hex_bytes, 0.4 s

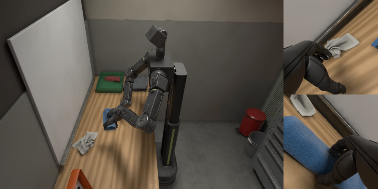R -247 1225 1297, -25 97 -5, -95 -26 -19, 56, tips 13 5 105, 18 73 105, 3 74 105, -10 74 102, -23 75 92. L -211 1073 1035, 0 100 1, 100 0 2, 70, tips 12 2 104, 18 -81 106, 3 -81 105, -11 -81 102, -23 -80 89. Base. Camera 1254, 1 59 81, 100 -2 0

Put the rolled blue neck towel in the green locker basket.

7FD80581A8008008004D2800800800800800800800800800800800800800800800800800800800800800245800800800800800800800800800800800800800800800800800800
